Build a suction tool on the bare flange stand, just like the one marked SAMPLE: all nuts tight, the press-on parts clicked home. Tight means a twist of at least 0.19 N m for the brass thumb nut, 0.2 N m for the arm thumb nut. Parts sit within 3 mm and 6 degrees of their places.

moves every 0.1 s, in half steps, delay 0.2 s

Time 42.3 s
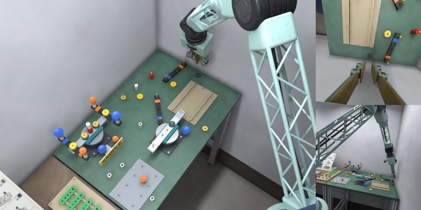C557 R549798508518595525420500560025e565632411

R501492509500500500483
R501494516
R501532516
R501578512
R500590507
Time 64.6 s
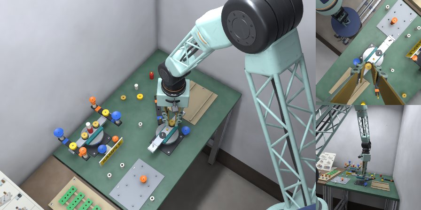C557 R513796424500600500403500523024e552611375

R500502500500584500500
R500502500500582500500
R500502500500582500500
R500502500500584500500
R500502500500584500500
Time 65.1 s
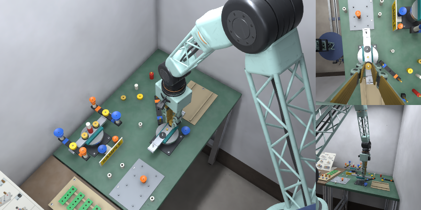C557 R513796424500600500439500579024e552611375

R500502500500582500500
R500502500500582500500
R500502500500582500500
R500502500500582500500
R500502500500564500500
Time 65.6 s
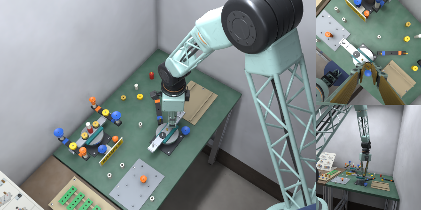C557 R513796423500600500511500599024e552611375

R500502500500540500510
R500502500500520500507
hold
hold
R500500500500498500500
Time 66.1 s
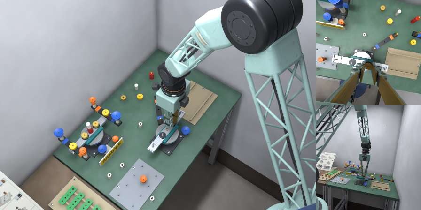C557 R513796423500600500557500582032e551611375

R498498501500486500500
R498496501500470500500
R500496500500448500500
R500498500500428500500
R500502500500418500500
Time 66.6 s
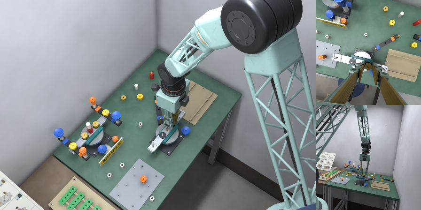C557 R513796424500600500543500590032e552611375

R500502500500416500500
R500500500500416500500
R500498500500416500500
R500500500500416500500
R500500500500416500500
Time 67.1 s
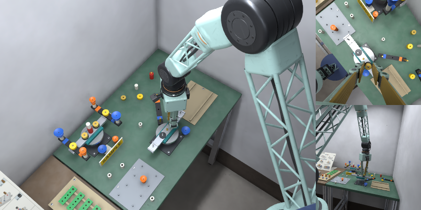C557 R513796424500600500470500595032e552611375

R500500500500416500500
R500500500500416500500
R500500500500416500500
R500500500500416500500
R500500500500416500500
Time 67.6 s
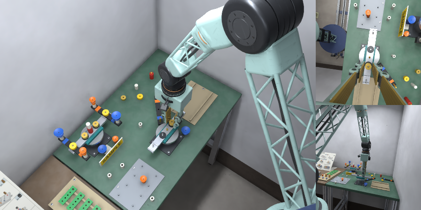C557 R513796424500600500411500546032e552611375

R500500500500416500500
R500500500500416500500
R500500500500416500500
R500500500502416499500
R500500500502416499500
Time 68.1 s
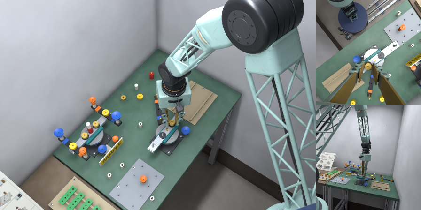C557 R513796423499600500405499470032e552611375

R500500500500416500500
R501502502500414500500
R500500500500416500500
R500498500500416500500
R500500500500416500500
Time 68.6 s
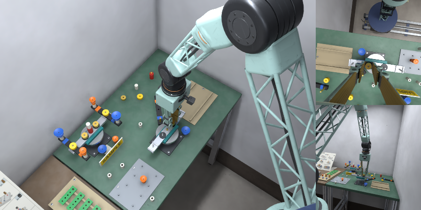C557 R513796424500600500454500411032e552611375

R500502500500416500500
R500500500502416499500
R500500500502416499500
R500500500500416500500
R500500500500416500500
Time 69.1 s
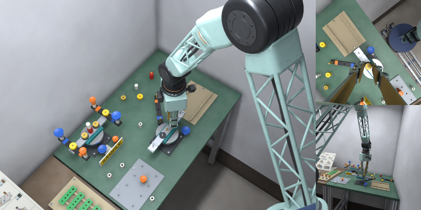C557 R513796424500600500530500405032e552611375

R500500500500416500500
R500500500500416500500
R500500500500416500500
R500500500500416500500
R500500500500416500500
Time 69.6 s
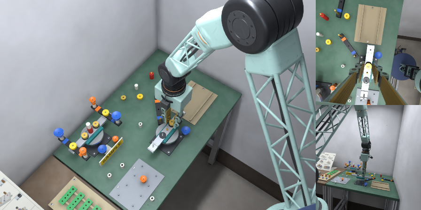C557 R513796424500600500589500454032e552611375

R500500500500424500500
R500500500500446500500
R500500500500470500500
R500500500500488500500
hold
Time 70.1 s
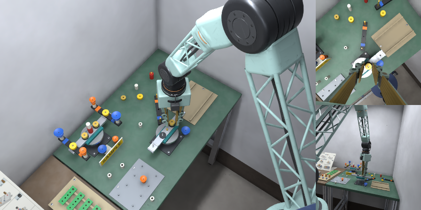C557 R513796424500600500599500516032e552611375

hold
R500500500500500500486
hold
hold
hold
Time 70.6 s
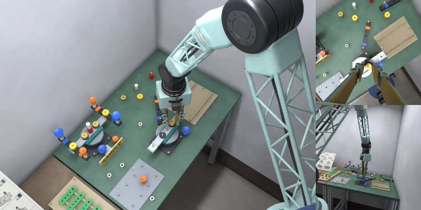C557 R513796423500600500598500519026e552611375

hold
hold
R500500500500534500500
R500500500500568500504
R500500500500584500500
R500500500500584500500
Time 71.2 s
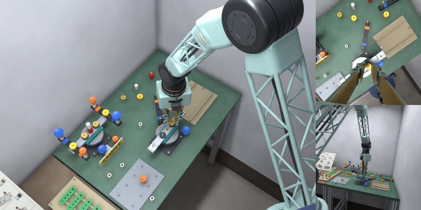C557 R513796423500600500600500502024e552611375

R500500500500582500500
R500500500500582500500
R500500500500584500500
R500500500500584500500
R500500500500582500500
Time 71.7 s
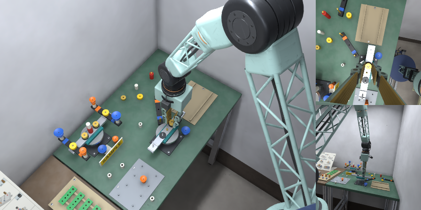C557 R513796423500600500578500438025e552611375

R500500500500582500500
R500500500500582500500
R500500500498582501500
R500500500500582500500
R500500500500584500500
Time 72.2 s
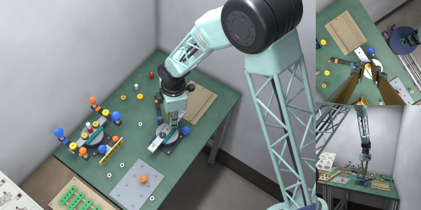C557 R513796423500600500505500400025e552611375

R500500500500584500500
R500500500501582502500
R500500500500582500500
R500500500498582501500
R500500500498582501500
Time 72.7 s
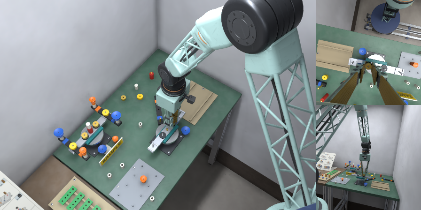C557 R513796423500600501434501425025e552611375

R500500500500582500500
R500500500500582500500
R500500500500584500500
R500500500500584500500
R500500500500582500500
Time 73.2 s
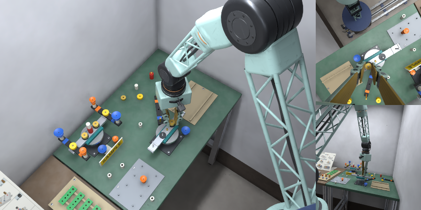C557 R513796424500600500401500483025e552611375

R500500500498582501500
R500500500500582500500
R500500500500582500500
R500498500500582500500
R500498500498584501500
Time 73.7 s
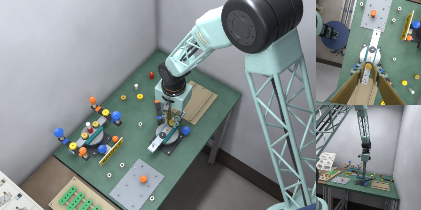C557 R513796424500600500422500563025e552611375

R500498500501584502500
R500498500502582499500
R500498500500582500500
R498498501498582501500
R500498500499584503500
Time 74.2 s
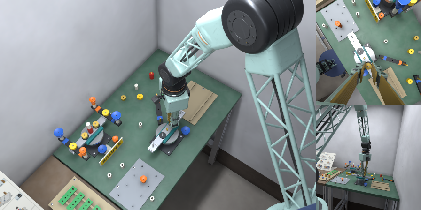C557 R513796423500600501480499598025e552611375

R498498501500582500500
R498498501502562499500
R498498501500538500510
R500498500501518502507
hold
